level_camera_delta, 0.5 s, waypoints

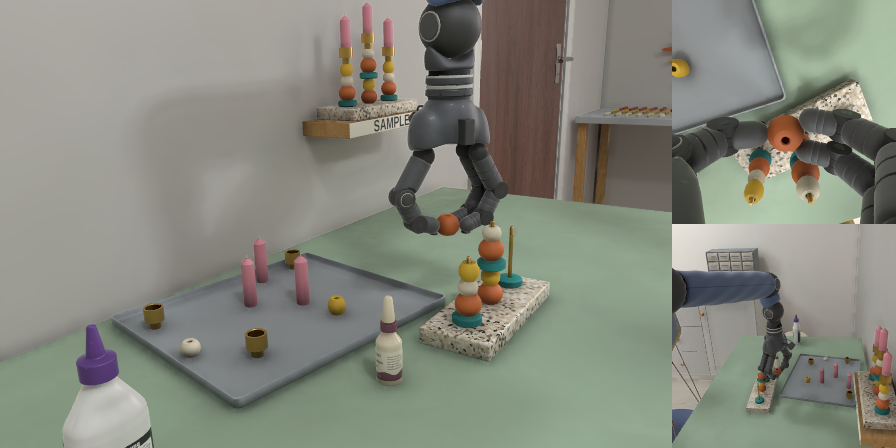R 142 231 770, 0 100 0, 93 0 37, 25, tips 0 -25 159, 15 22 160, -15 22 160. Base. Camera 343, -1 27 96, 100 4 0

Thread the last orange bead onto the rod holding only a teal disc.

R586458512500524498485t500503499i500497499m500498500 B500500500
